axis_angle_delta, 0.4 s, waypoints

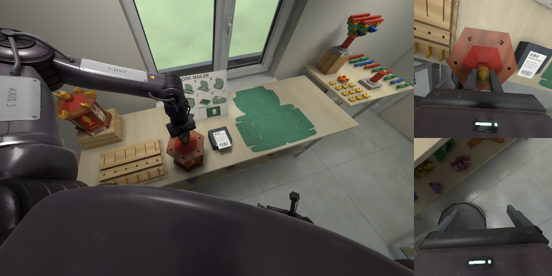R 230 -260 88, 34 0 -94, 0 -100 0, 110. L 426 193 212, 0 0 -100, 66 -75 0, 27. Base. Camera 119 15 773, 51 11 -85, 22 -98 0

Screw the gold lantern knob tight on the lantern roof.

right position: 0.0 0.0 0.0
left position: 0.1 0.0 -0.1; rotation: 0.00 0.00 -1.00 49.7; gripper: 0.0
base: 0.0 0.0 0.0
